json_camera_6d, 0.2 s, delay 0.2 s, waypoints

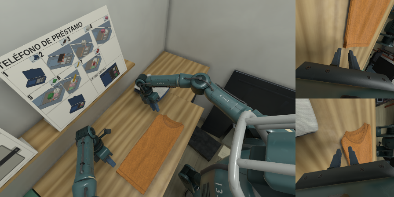R 49 65 912, 39 77 50, 69 12 -72, 23. L -176 311 719, 39 77 50, 69 12 -71, 23. Base. Camera 825, 0 -62 -79
{"right": {"position": [0.049, 0.065, 0.912], "rotation": [0.613, -0.622, 0.487, 0.688, 0.118, -0.716], "gripper": 0.023}, "left": {"position": [-0.176, 0.311, 0.719], "rotation": [0.611, -0.622, 0.490, 0.691, 0.117, -0.713], "gripper": 0.023}, "base": [0.000, 0.000, 0.000]}

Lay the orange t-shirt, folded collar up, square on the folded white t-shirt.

{"right": {"position": [0.047, 0.049, 0.894], "rotation": [0.613, -0.618, 0.492, 0.713, 0.165, -0.681], "gripper": 0.023}, "left": {"position": [-0.178, 0.295, 0.701], "rotation": [0.611, -0.624, 0.488, 0.713, 0.165, -0.681], "gripper": 0.022}, "base": [0.000, 0.000, 0.000]}
